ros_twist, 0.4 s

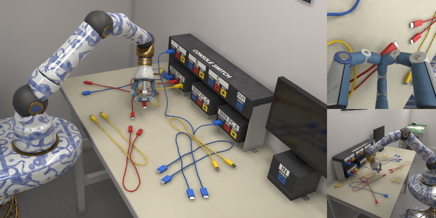R 516 71 52, -20 -45 -87, -97 -4 24, 1, tips 0 -9 132, 5 3 130, -8 6 133. Base. Camera -122 -1173 909, 43 73 -53, 88 -47 7

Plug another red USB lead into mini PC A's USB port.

twist: {linear: {x: -0.001, y: -0.003, z: 0.043}, angular: {x: 0.00, y: 0.00, z: -0.04}}
gripper: {position: 0.000}
thumb: {thumb_x: 0.000, thumb_y: 0.000, thumb_z: 0.000}
index: {index_x: 0.000, index_y: 0.000, index_z: 0.000}
middle: {middle_x: 0.000, middle_y: 0.000, middle_z: 0.000}
cmd_vel: {linear: {x: 0.000, y: 0.000}, angular: {z: 0.000}}
